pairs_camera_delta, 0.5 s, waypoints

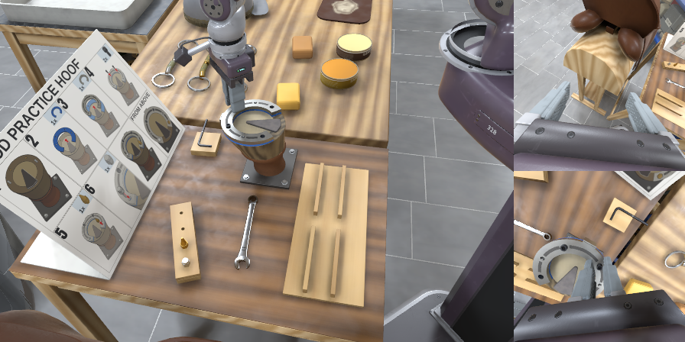R -46 -144 874, 5 67 74, -48 -64 61, 17. L 272 237 308, -70 56 44, -15 -72 67, 94. Base. Camera 699, -5 -67 -74

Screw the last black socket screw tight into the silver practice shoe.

R: position x=+1 y=-1 z=+0 rotation rx=-3.3 ry=-42.4 rz=-46.7 | L: position x=+0 y=+1 z=+0 rotation rx=+0.0 ry=-0.1 rz=+0.1 | base forward=+0 left=+0 turn_left=+0.0
